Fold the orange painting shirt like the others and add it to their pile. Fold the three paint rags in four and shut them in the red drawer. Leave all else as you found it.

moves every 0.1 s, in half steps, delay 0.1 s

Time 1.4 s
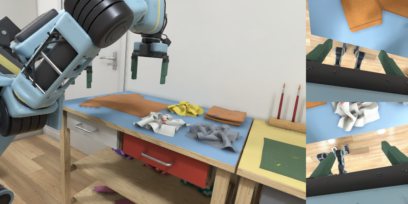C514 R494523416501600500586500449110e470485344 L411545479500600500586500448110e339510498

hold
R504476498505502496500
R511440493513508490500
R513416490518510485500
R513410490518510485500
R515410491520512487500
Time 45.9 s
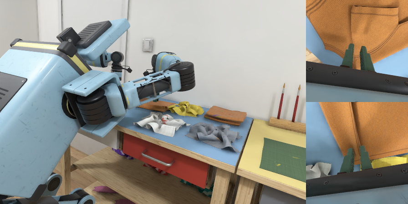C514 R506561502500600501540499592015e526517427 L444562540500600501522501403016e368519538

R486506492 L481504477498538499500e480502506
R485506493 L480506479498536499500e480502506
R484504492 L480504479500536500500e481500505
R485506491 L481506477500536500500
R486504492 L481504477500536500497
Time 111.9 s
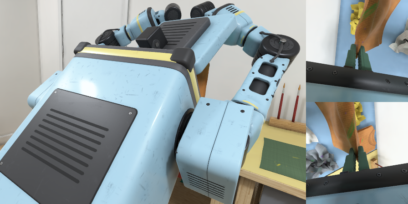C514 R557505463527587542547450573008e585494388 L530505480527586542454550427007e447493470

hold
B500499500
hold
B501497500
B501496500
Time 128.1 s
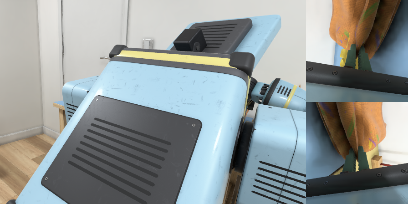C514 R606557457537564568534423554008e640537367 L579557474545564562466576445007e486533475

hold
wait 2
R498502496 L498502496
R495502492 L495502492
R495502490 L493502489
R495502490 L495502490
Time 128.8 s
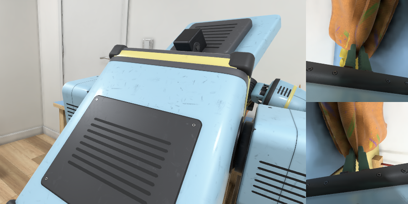C514 R605558456536564568534423554008e640537367 L578558473545564562465576446007e486533475

R497500493 L497502493
hold
L500500500
hold
R500500500500500500505 L500500500500500500505
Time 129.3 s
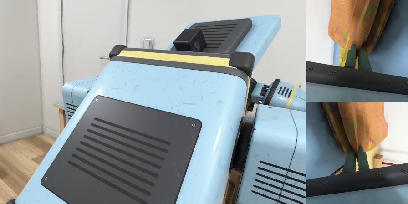C514 R604558454536564568534423554007e640537366 L577558471545564562466576445007e486533475

R500498500 L501498503
R501496503500500500505 L502496504500500500505
R502494504 L502494504
R502494504500500500508 L502494504500500500508
R502494504 L502494504
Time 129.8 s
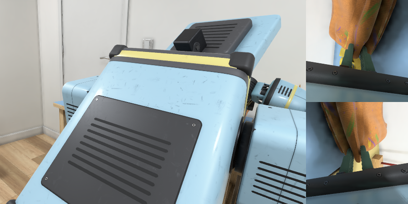C514 R605557455537564568534423554024e640537367 L578557472545564562466576445024e486532475

R501494503 L502496501
R496496495499500502500 L497496493
R491498485 L491498485
R488498478497500501500 L487498480497500501500
R488498478 L487500480
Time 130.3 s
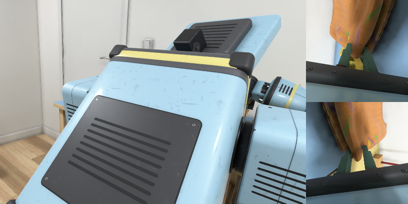C514 R603556453536565567535424555026e640536366 L577556470545565562465576445025e486532475

R489500479e501492494 L487500480499500502500
R488500481499500502500e501490494 L489498479499500502500
R488500481 L489498479497500501500
R489496479496500502500 L487496480496500502500e498490499
R494480475487500506500 L482482484489500507500e494480499
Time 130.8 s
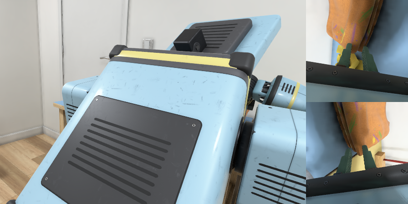C514 R600556448535566566536425556026e640534365 L573556465544567560465575444025e486531475

R499464471479500511500 L476464485481500512500
R499456471476500516500 L475456487476500516500
R501456472476500516500 L474456489476500516500e493460493
R502456471477500514500e498482499 L473456486477500514500e486452492
R501458472478500512500e494474501 L474456489478500512500e489460491
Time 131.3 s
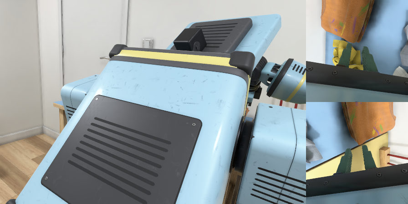C514 R600545440527581552543442569026e639528364 L567545461535581547457558431025e484524474

R499476483485500509500e494476499 L485474493485500509500
Re497492501 L495492497495500504500
hold
hold
R474506524493500503500 L474508524492500505500
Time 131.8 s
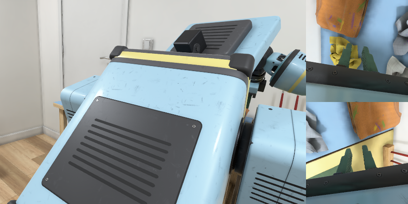C514 R600541437522587545546450573026e639524364 L564541459531587539454550427025e483519473

R447514547483500508500 L448518546485498512500e450514521
R434520561478500510500 L436524559482498515500e435502518
R437518557480500509500 L439522554482498515500e437500515
R439516554480500509500e470496540 L439522549482498515500e444512515
R438514556480500509500 L438522551483498513500e448520515
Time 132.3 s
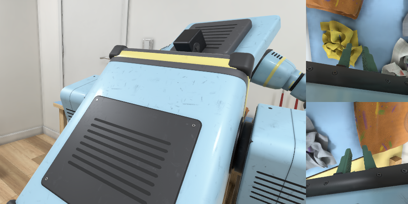C514 R585545450515594530549466580026e629522380 L550546472520594527450534420025e471521477

R437518557478500510500 L437524553482498515500e450516512
R437518557479500511500 L439522554482498515500
R438514556482498510500e462502535 L440518552482498515500e454498502
R438516556480498509503e415502558 L438518551482498515503e458502503
R437514557479500508500e398506562 L438516551483498513500e466504502
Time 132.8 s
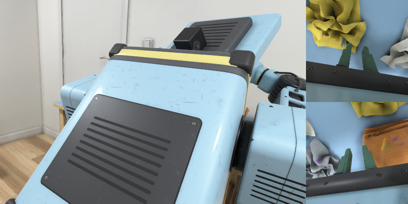C514 R569549465505599512551487585027e610520398 L533552486507599510449512415026e457524479

R439516554480500509500 L442520551483498513500
R464506532490500505500 L465510530490500508500
L489504507
Re501500498 Le496482495
hold
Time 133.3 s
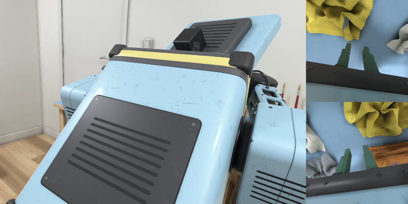C514 R558552473500600499551501586029e590521408 L523555494500600500449500414028e452526479

hold
hold
R501516506502488501497 L500512496501502498500
R501532510503476499500 L500522493501504498497
R500538512503472499500 L498528492501506498500
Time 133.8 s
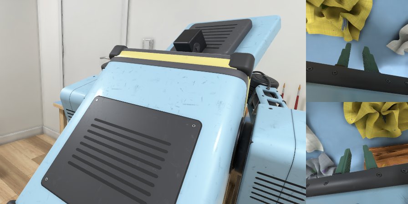C514 R559554474500600501546500589029e591522408 L523556493500600501448501415028e451524479

R498534511503470499500 L499526490504506498500
R499534509503470499500 L499526490504506498500
R501534510504474498500 L498526492501506498500
R500530507503484499500 L498526496
R501524503 L500524500
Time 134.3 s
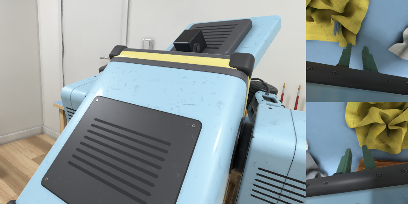C514 R558563477501600503521497598026e593528409 L522563491502600502443503418025e447528479

R502524501 L502524501
R501524503 L503522502
R502516508 L505516508
R503508514 L509508512
R504504517e485496505 L510504513
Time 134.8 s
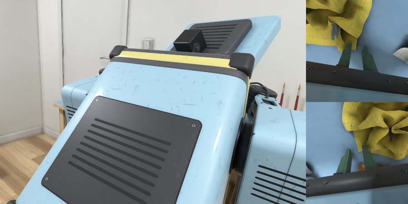C514 R559569478500600504521496598026e593531410 L523569492502600502443503418025e447531480

R504504517e482492506 L510504513
R501506510 L506508509
R501510503 L501512503
R500514500 L500514500
R500512500 L500512500
